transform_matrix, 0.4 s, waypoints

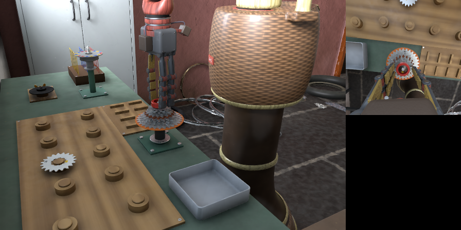R 451 344 138, 0 0 -100, 43 -91 0, 54. Camera 554 1088 421, -17 -90 -41, -98 18 0
matrix: 0.905 0.425 0.001 0.451 0.425 -0.905 -0.001 0.344 0.000 0.001 -1.000 0.138; gripper: 0.054

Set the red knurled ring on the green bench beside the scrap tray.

matrix: 0.905 0.425 0.002 0.452 0.425 -0.905 -0.001 0.344 0.002 0.002 -1.000 0.137; gripper: 0.032
